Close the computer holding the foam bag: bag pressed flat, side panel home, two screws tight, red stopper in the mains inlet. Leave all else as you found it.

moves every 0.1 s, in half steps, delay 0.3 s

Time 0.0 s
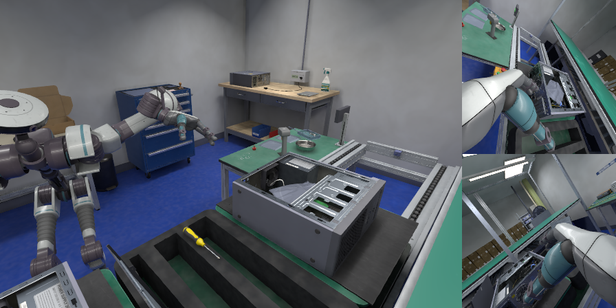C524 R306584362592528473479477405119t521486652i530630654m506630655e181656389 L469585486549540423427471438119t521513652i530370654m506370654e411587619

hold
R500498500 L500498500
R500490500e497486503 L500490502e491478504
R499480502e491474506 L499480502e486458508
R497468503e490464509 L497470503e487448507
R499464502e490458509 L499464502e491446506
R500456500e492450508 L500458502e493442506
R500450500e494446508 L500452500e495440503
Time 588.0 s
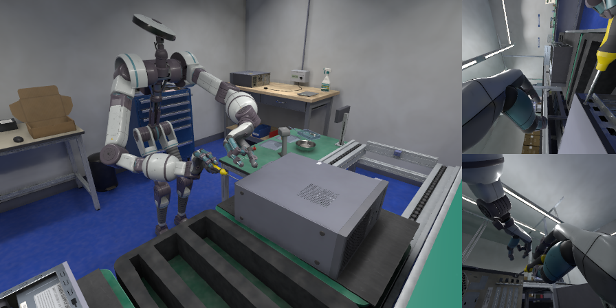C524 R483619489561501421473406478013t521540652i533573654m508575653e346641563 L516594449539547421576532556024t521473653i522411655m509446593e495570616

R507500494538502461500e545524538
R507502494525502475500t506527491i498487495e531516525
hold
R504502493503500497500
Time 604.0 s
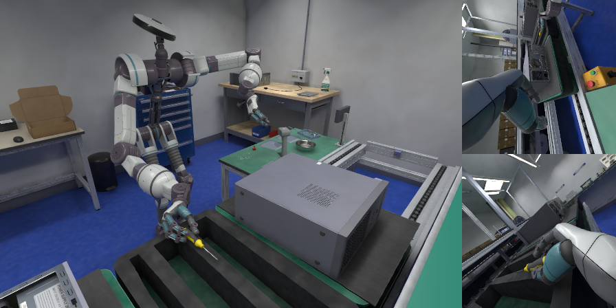C524 R464652429566518427430480431033t521531653i534583654m508585654e362637559 L550607603572566477527504596024t521473653i522411655m509446593e539530745

hold
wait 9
R494486501
R487472505
R475458515
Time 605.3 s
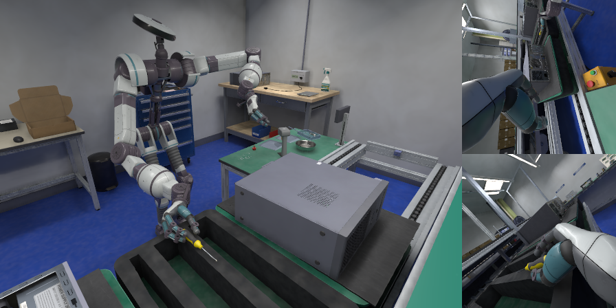C524 R464652429566518427430480431034t522531653i533585655m509585654e362637559 L550607603572566477527504596024t521473653i522411655m509446593e539530745

R468452527
R463450534
R460454535e436506506
R460458537
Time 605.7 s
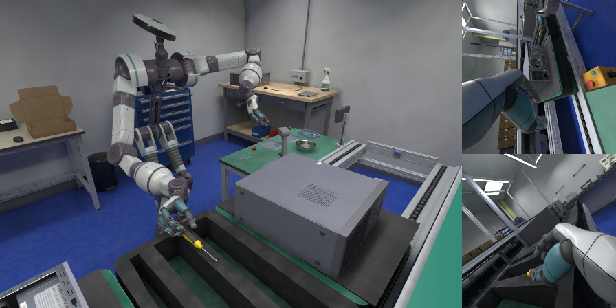C524 R459644432566518427430480431034t522531653i533585655m509585654e355638560 L550607603572566477527504596024t521473653i522411655m509446593e539530745

R458460538
R458460538
R458460536
R465466532
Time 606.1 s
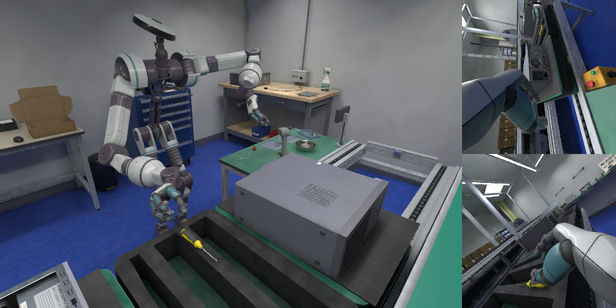C524 R451635440566519427430480431034t522531653i533585655m509585654e341640562 L550607603572566477527504596024t521473653i522411655m509446593e539530745

R472474526
R480480518
R487486512
hold
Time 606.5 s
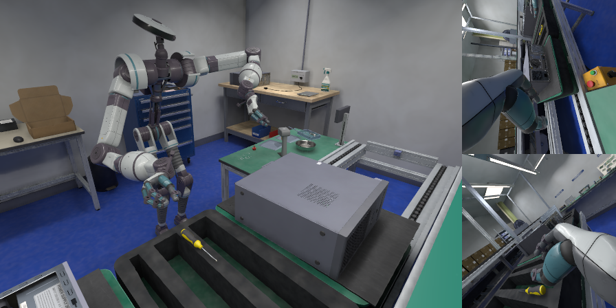C524 R443628447566518428430480431034t522531653i533585655m509585654e331640564 L550607603572566477527504596024t521473653i522411655m509446593e539530745

hold
hold
R500500500
hold
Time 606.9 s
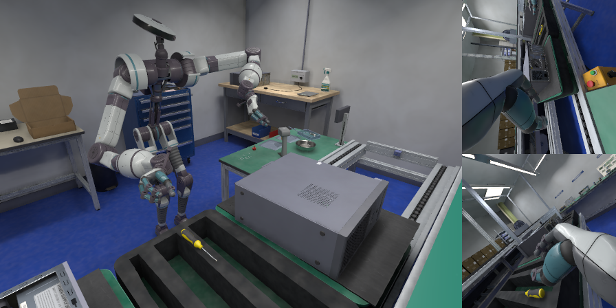C524 R441626448566518428430480431034t522531653i533585655m509585654e329640565 L550607603572566477527504596024t521473653i522411655m509446593e539530745

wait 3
L498502500
L498504499
L496506499
L496506499e502510500
Re495494495 L494508500500500502500e500516502
L494510500e502518500
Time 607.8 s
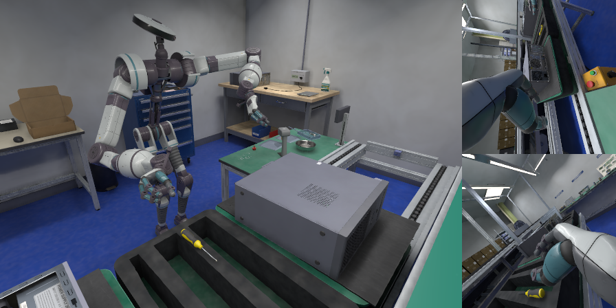C524 R441626448566518428430480431034t522531653i533585655m509585654e329640565 L549607603572566477527504596024t521473653i522411655m509446593e539530744

L496508499500502500500e501512504
L492518500502502501500e502520501
L491510498e502520500
L490516501e502522501
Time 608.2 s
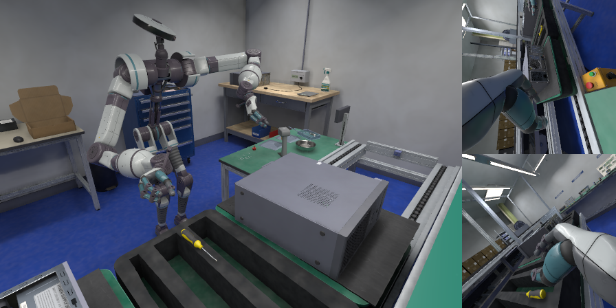C524 R441626448566518428430480431034t522531653i533585655m509585654e328640564 L548610603571567477527504596024t521473653i522411655m509446593e540533745

L490516501500500502500e501526506
L492514502e500522502
L490518502500502502500e500524502
L488520503502502501500e500530502
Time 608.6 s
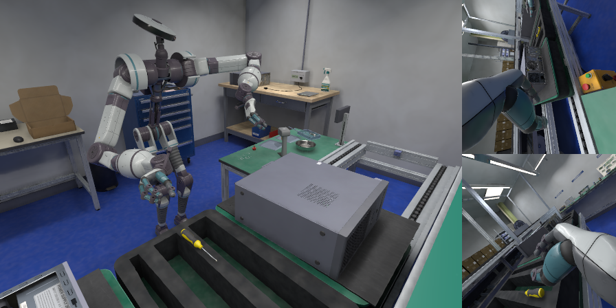C524 R441626448566518428430480431034t522531653i533585655m509585654e328639564 L546612603570567478527503596024t521473653i522411655m509446593e540538745

L490516502e500532506
L491518504500500502500e498530507
L489524507e498532507
L489522507502500501500e498534507
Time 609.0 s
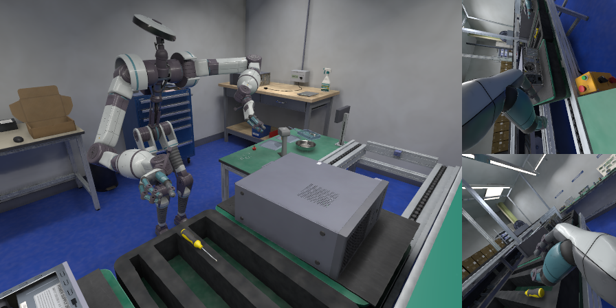C524 R441625448566518428430480431034t522531653i533585655m509585654e328639564 L544616603570568478528502596024t521473653i522411655m509446593e540543745

L490522509e497536511
L492520510502498501500e497530511
L493524512e495532512
L493522512502500501500e493534514
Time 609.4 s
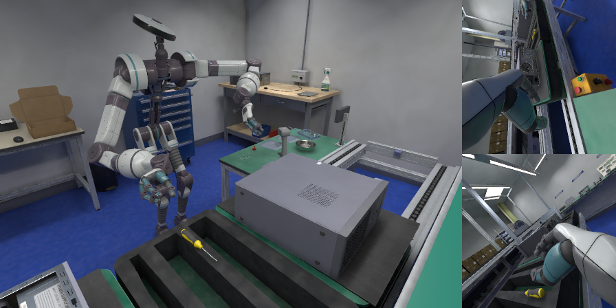C524 R441626448566518428430480431034t522531653i533585655m509585654e328639564 L542621605569569479528501596024t521473653i522411655m509446593e540550747

L494522516502498501500e491534515
L494524518504498501500e491534515
L496522517504498501500e491532515
L497524519504498501500e490532517
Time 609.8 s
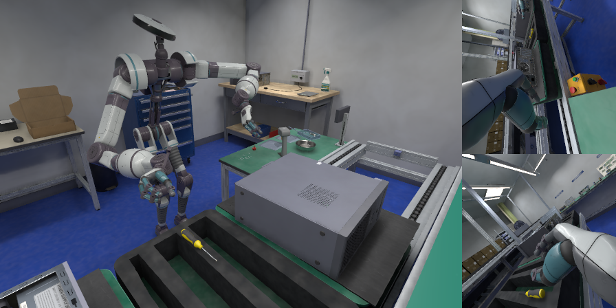C524 R441626448567518428430480431034t522531653i533585655m509585654e328639564 L541626608568571482526499596024t521473653i522411655m509446593e538557750

L497524521504498501500e489532519
L500522523504498501500e487532522
L500524525504498501500e487528520
L501522527504496499500e487526522
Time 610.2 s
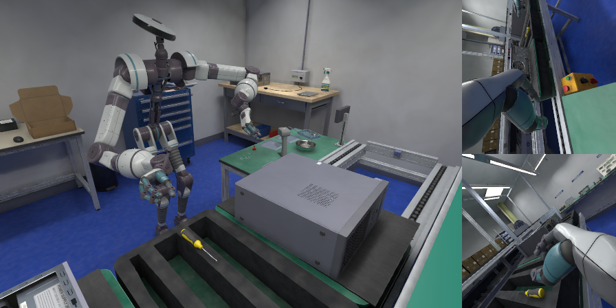C524 R441626448567518428430480431034t522531653i533585655m509585654e328639564 L540630612568572485525497597024t521473653i522411655m509446593e536564753

L501520529506496499500e487524522
L500524531506496500500e485526522
L502520531506498500500e483522523
L504522532506498499500e483520523
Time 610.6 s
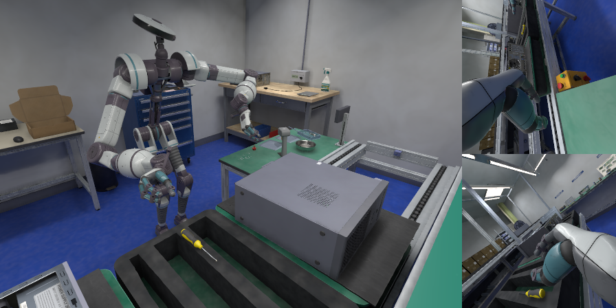C524 R441626448567518428430480431034t522531653i533585655m509585654e328639564 L540635618568572489523493597024t521473653i522411655m509446593e533570757

L504520532506496499500e483522523
L502520532508496500500e485518522
L505518534508496498500e485514522
L505518534508496498500e485512522
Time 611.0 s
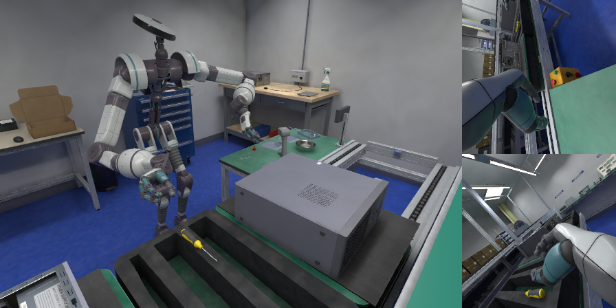C524 R441626448567518428430480431034t522531653i533585655m509585654e328639564 L541640625568573494521489597024t521473653i522411655m509446593e530574763

L505520534508498498500e485512522
L505516536508498498500e483510523
L505518536508496500500e485510522
L505514534508496498500e487508520
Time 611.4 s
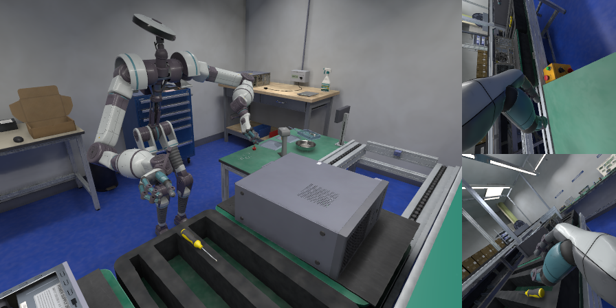C524 R441626448567518428430480431034t522531653i533585655m509585654e328639564 L541643632569572499519483597024t521473653i522411655m509446593e527577767

L505514534508498498500e485508520
L504512532508498498500e486506518
L504510532508498498500e486504518
L504510532508498498500e486504518
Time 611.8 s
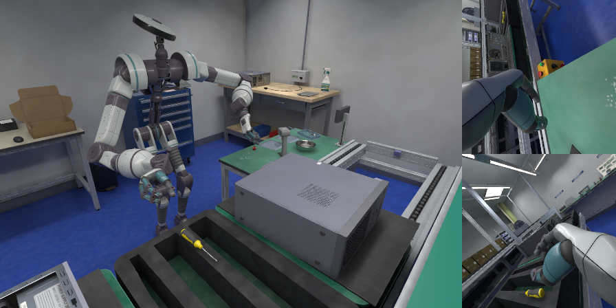C524 R441626448567518428430480431034t522531653i533585655m509585654e328639564 L543647640570571504517477596024t521473653i522411655m509446593e523578772

L504510530508498498500e488502518
L504510530508498498500e489502515
L505508528506498499500e489500515
L505506526506498499500e489500515
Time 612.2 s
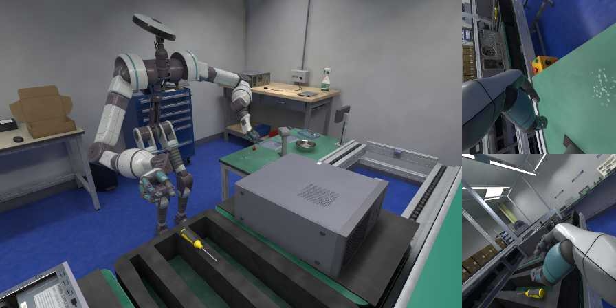C524 R441626448567518428430480431034t522531653i533585655m509585654e328639564 L543649647571570509515472595024t521473653i522411655m509446593e521579776

L504506524506500499500e491500513
L502506522506500499500e492500510
L501506520506500500500e492502510
L503502518506498499500e494500508
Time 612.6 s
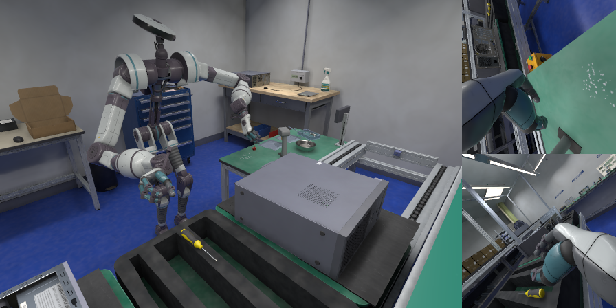C524 R441626448567518428430480431034t522531653i533585655m509585654e328639564 L544650653571569513515468594024t521473653i522411655m509446593e518578779

L504504517506498499500e494502508
L504504515e494500508
L502504514504500499500
L501502510
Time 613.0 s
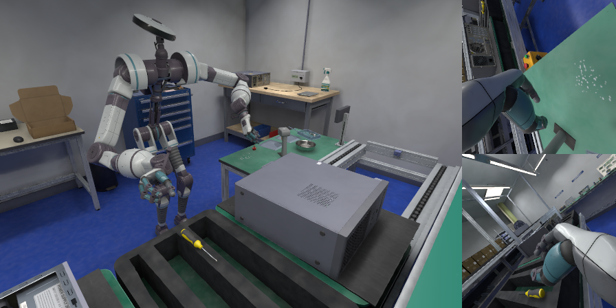C524 R441626448567518428430480431034t522531653i533585655m509585654e328639564 L545651657572568516514464592024t521473653i522411655m509446593e517578781

L502502508502500500500
L501502506e497502503
L501500506502500500500
hold
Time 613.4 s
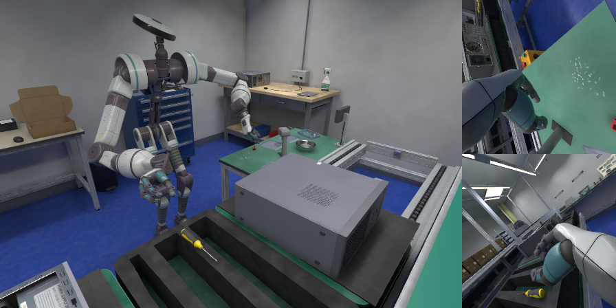C524 R441626448567518428430480431034t522531653i533585655m509585654e328639564 L545652659572567517514462592024t521473653i522411655m509446593e516577782

hold
hold
hold
L498502507502504508500t500502500i500498500
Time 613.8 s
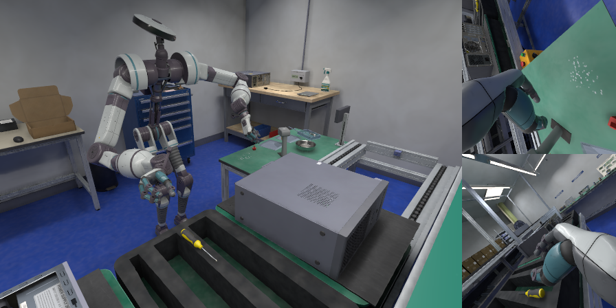C524 R441626448566518428430480431034t522531653i533585655m509585654e328640564 L545652660572567517514461591024t521473653i522411655m509446593e516578783

L498502515504510515500
L498504523505516521500
L497506530509520527500
L498506532508522531500
L500504531508522533500
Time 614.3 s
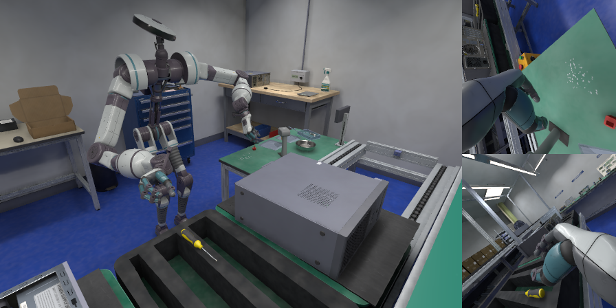C524 R441626448567518428430480431034t522531653i533585655m509585654e328640564 L545652663567573515523461589026t521474653i522409655m509445593e517570785

L499504529508522533500
L499506529508522533500
L499508529508522533500
L500508531508522533500
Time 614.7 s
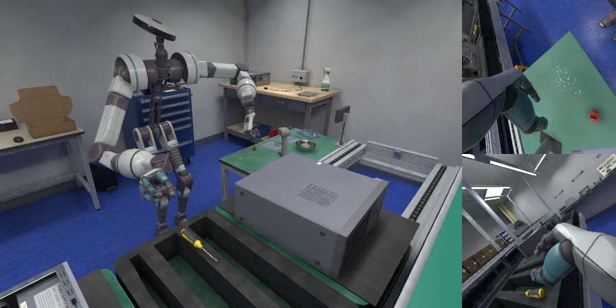C524 R441626448567518428430480431034t522531653i533585655m509585654e328640564 L543654669552585510545462581027t521474653i522409655m509445593e518558787

L502512532508522533500
L507518533510522532500
L509526535510522532500
L514532538510522530500
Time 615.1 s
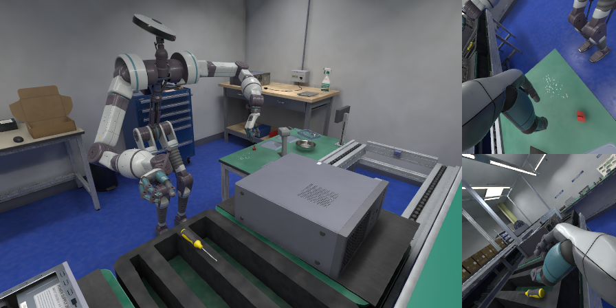C524 R441626448567518428430480431034t522531653i533585655m509585654e328640564 L543656675533594509565471570027t521474653i522409655m509445593e518557787

L514534540508522531500
L514534540510522530500
L513530534509520527500
L511524526507516521500
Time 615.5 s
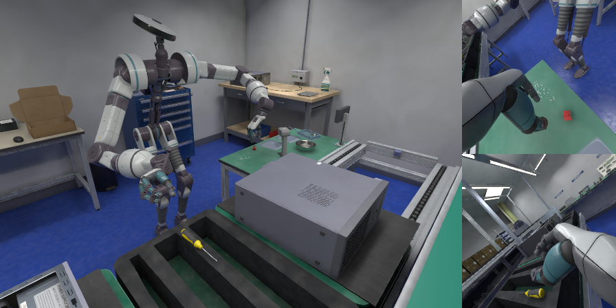C524 R441626448567518428430480431034t522531653i533585655m509585654e328640564 L544662683513599510581483556027t521474653i522409655m509445593e518567784

L507518519508512514500
L503514514507508511500
hold
hold
